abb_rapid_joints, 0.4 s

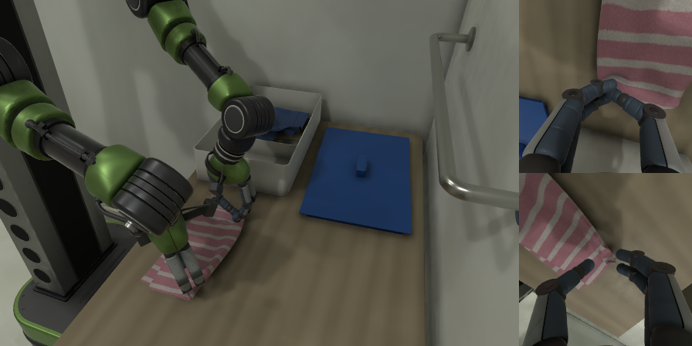R joints 13 15 68 26 -112 29, 514 -259 52, 14 9 -99, 74 -67 4, 31, tips 0 -25 145, 12 23 146, -12 23 147. L joints -30 34 32 15 -90 27, 531 -57 17, 21 -3 -98, -98 -2 -21, 0, tips 0 9 141, 12 7 142, -12 3 143. Torso joints 690. Base. Camera 785 -626 574, -28 76 -58, 94 34 -1
T_ROB_R: MoveAbsJ [13.0,14.6,67.9,25.7,-111.6,28.8], vmax, fine, tool0;
T_ROB_R: g_MoveTo 30.8;
T_ROB_R: Set_thumb [0.0,-24.7,145.1];
T_ROB_R: Set_index [11.5,23.2,146.5];
T_ROB_R: Set_middle [-11.5,23.3,146.7];
T_ROB_L: MoveAbsJ [-29.7,34.4,31.9,15.3,-89.8,26.7], vmax, fine, tool0;
T_ROB_L: g_MoveTo 0.0;
T_ROB_L: Set_thumb [0.0,8.8,141.3];
T_ROB_L: Set_index [11.5,6.9,142.4];
T_ROB_L: Set_middle [-11.5,2.9,143.4];
Set_torso [689.8];
Set_base [0.0,0.0,0.0];

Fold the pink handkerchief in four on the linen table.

T_ROB_R: MoveAbsJ [17.2,12.3,69.4,37.3,-108.1,44.1], vmax, fine, tool0;
T_ROB_R: g_MoveTo 31.2;
T_ROB_R: Set_thumb [0.0,-25.3,145.8];
T_ROB_R: Set_index [11.5,23.3,146.4];
T_ROB_R: Set_middle [-11.5,23.1,146.8];
T_ROB_L: MoveAbsJ [-29.7,34.4,31.8,15.3,-89.8,26.7], vmax, fine, tool0;
T_ROB_L: Set_thumb [0.0,-14.8,126.7];
T_ROB_L: Set_index [11.5,24.5,130.6];
T_ROB_L: Set_middle [-11.5,22.0,131.3];
Set_base [0.0,-0.1,0.0];
